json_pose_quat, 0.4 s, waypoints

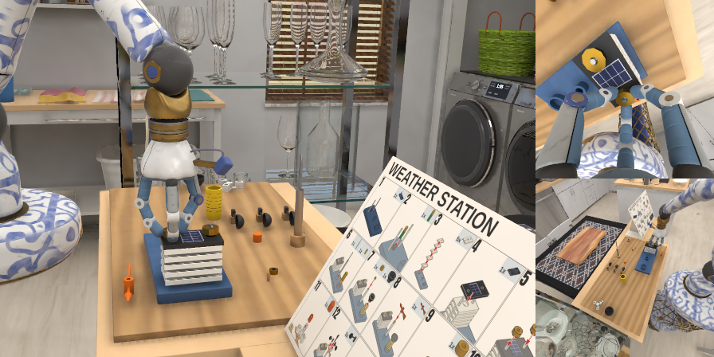R 376 -228 999, 0 1 -100, -88 -47 0, 21, tips 0 -19 146, 17 7 145, -14 11 146. Base. Camera 281 -1132 1336, 26 93 -27, 96 -26 3
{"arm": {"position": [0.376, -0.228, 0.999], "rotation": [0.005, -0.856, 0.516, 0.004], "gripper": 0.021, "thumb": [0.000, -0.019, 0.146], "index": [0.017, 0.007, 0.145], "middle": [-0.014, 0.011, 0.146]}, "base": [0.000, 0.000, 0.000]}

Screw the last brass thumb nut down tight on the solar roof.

{"arm": {"position": [0.376, -0.229, 1.000], "rotation": [0.003, -0.716, 0.699, 0.004], "gripper": 0.005, "thumb": [0.000, -0.008, 0.141], "index": [0.000, 0.004, 0.138], "middle": [0.002, 0.002, 0.137]}}
